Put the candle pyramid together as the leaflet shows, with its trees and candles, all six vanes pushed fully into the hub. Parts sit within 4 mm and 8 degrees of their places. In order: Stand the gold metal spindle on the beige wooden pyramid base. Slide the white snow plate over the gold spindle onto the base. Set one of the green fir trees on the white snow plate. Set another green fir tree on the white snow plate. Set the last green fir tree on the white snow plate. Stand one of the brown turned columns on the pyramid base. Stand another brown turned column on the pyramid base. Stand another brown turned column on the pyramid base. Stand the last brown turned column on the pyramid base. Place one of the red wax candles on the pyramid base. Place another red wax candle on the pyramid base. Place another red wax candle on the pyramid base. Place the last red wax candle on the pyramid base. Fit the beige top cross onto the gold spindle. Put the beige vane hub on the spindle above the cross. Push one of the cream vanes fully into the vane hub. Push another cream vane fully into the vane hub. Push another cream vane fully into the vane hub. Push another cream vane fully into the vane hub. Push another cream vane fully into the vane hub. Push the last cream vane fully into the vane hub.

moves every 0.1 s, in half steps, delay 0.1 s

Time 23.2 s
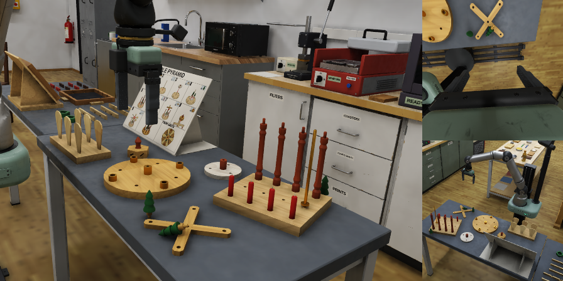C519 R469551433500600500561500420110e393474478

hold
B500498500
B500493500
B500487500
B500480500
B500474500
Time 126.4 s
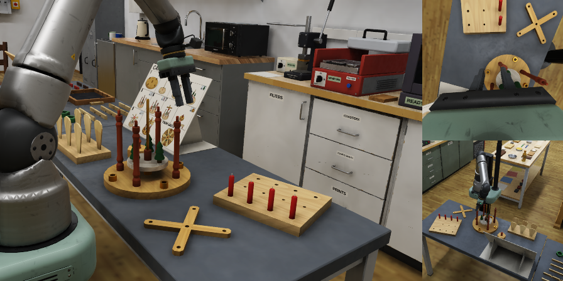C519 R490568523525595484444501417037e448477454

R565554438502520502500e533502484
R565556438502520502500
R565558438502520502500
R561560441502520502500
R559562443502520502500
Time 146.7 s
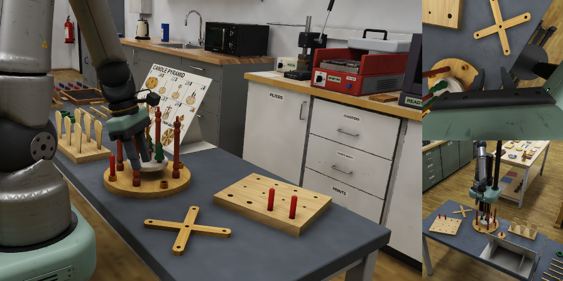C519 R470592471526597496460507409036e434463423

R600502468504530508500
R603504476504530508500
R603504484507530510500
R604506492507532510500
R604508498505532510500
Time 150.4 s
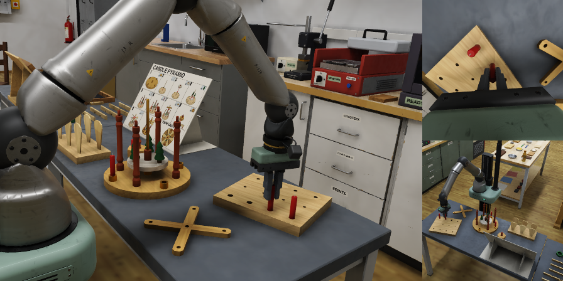C519 R544607475500600502407501463013e483488441

R456440544
R439446561
R432456572
R430462574e459484516
R428470576e463488516
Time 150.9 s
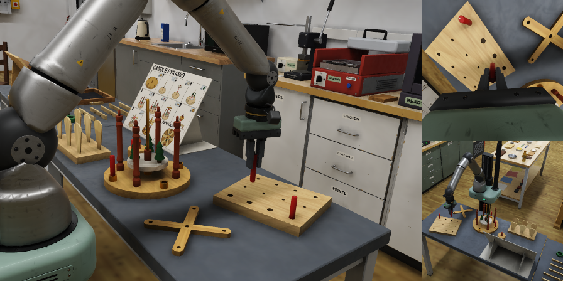C519 R530592490500600501407501462013e470481444

R426476578
R426482578
R426486578
R424490578
R424496578
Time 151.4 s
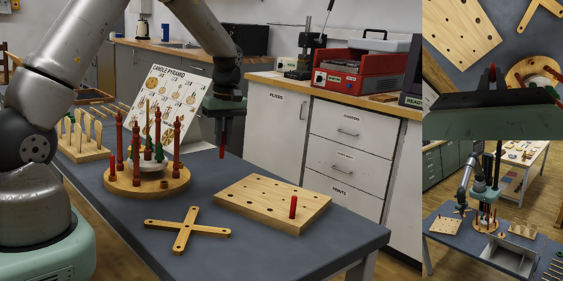C519 R511587509500600501407500463013e462480450

R424504578
R426514578
R428528576
R432540572
R447556555
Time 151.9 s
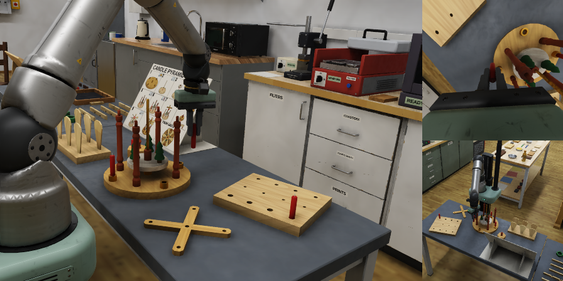C519 R489591533500600501407500463013e454486464

R464564538e502536540
R483554519
R494536506
R500516500
hold
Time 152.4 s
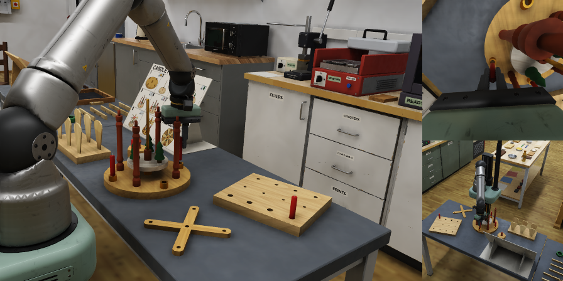C519 R482604540500600501407500463013e454492471

hold
R500500500
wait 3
R500502498
R500506496
R500510496498500500500
R500512498
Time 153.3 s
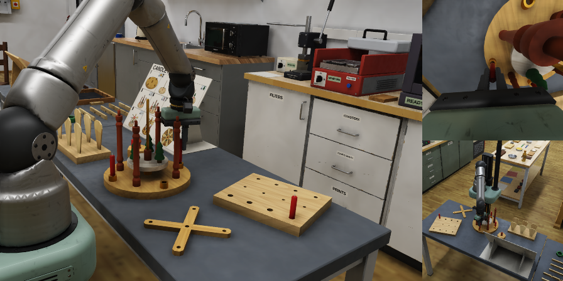C519 R482605539500600501407500463013e455493471

R500514500
R500516500
R500516500
R500514500
R500510500
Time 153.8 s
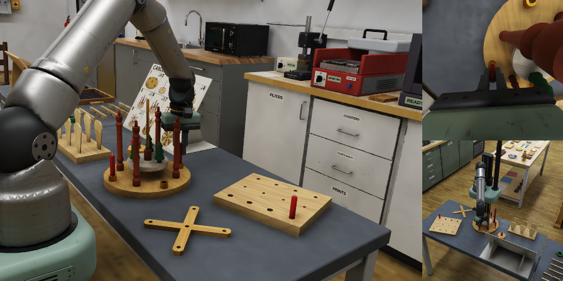C519 R482609539500600500407500463013e455495473

hold
hold
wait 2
R500504500500500502517
hold
hold
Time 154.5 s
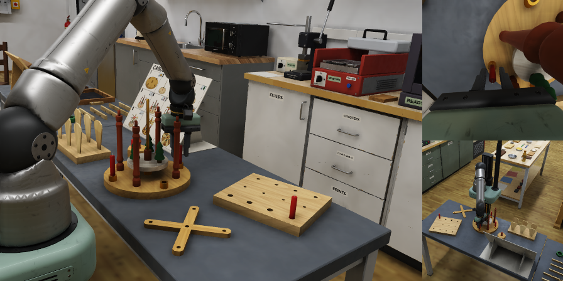C519 R482610539499600500407499462030e456495473

hold
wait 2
R500478500
R502456500
R508440498
R520438495
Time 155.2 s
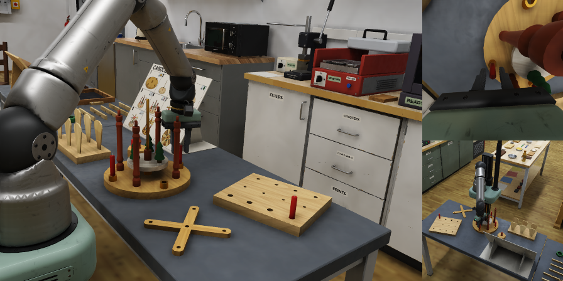C519 R483603539499600501407499462030e455491470

R547446483
R575460472500500500506
R590472461
R594482455
R591488449500494500500
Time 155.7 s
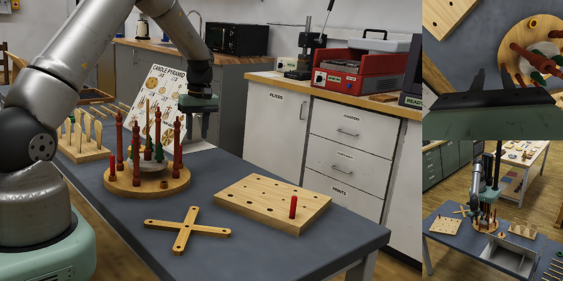C519 R500592532499600501407499462036e461488463

R589494445500486500500e546500467
R587496439500478498500
R585500435500472498500
R578502432500468500500
R576504428500468500500
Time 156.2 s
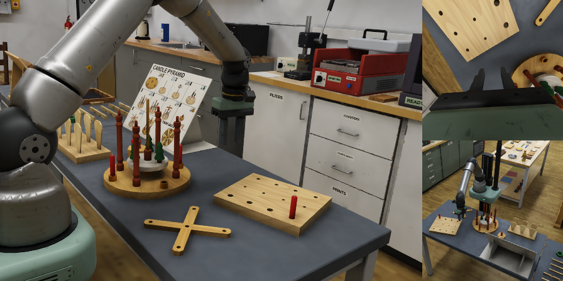C519 R524590516500600501416500446036e473489454

R574506424500470500500
R570508420500470500500
R566510416500468498500
R561512415500468498500
R555514413500470500500
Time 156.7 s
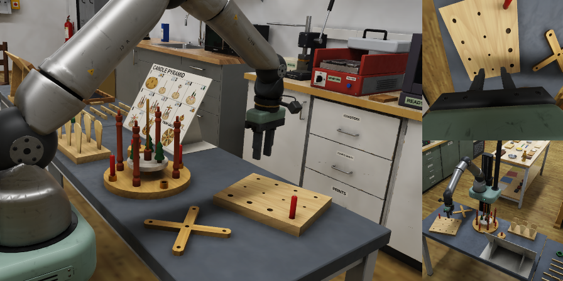C519 R541592496500600501434500425036e481489445

R551518409500470500500e533504446
R543520409500470500500
R537522416500472500500
R525526437500480498500
R514524459
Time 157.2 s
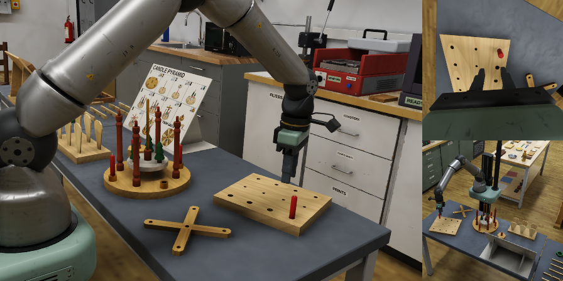C519 R555597472499600501458501409036e489490432

R505514482500498500500
R502506494
hold
hold
hold
R500514500
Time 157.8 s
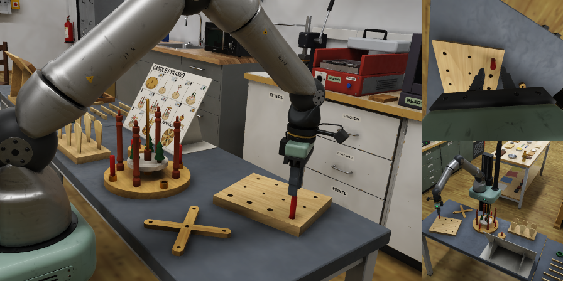C519 R556601466500600501461501408036e491491429

R502530498498500500500
R502542498
R502544498
R502540498
R502530500
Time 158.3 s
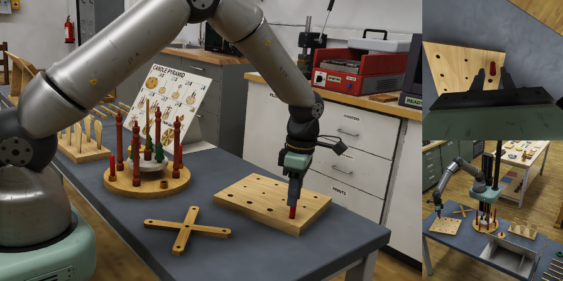C519 R557610466500600500461500408036e495496431

R500516500
hold
hold
R500500500500500500464
hold
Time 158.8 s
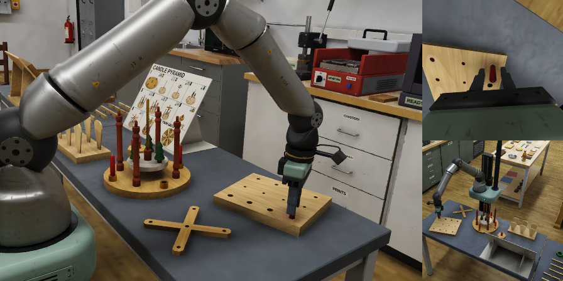C519 R557613466500600500461500408036e496497432

hold
hold
hold
hold
R500484500
R498466500500498500500
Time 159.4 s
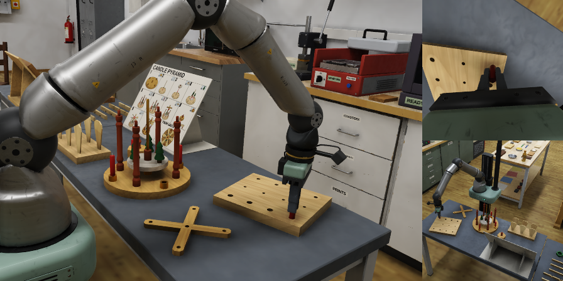C519 R557612466500600500461500408013e495496431

R486458505500496500500
R471464512500492500500
R447470525500482500500
R426474534500472500500
R412480539500468500500
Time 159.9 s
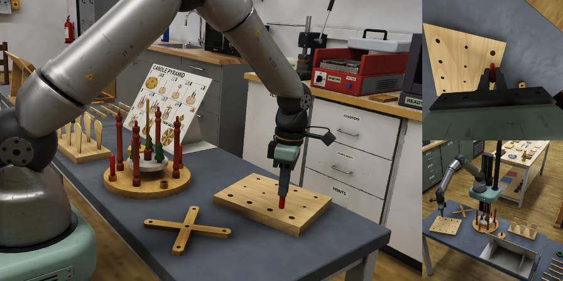C519 R546602471500600500474500403013e487487431

R408484539500466500500e460466500
R406488541500464502500
R408488541500466502500
R406492541500466500500
R406494541500466500500
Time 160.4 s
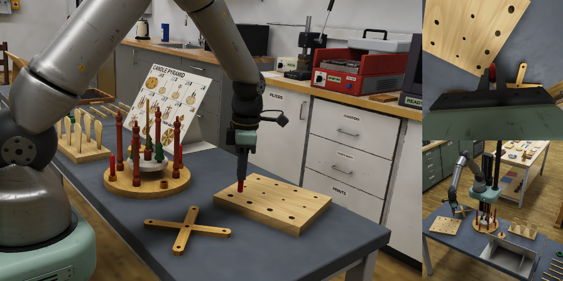C519 R520599482500600500507500400013e475479432

R406494543500466500500
R406496541500466500500
R406500541500466500500
R408502541500464502500
R408504541500464502500
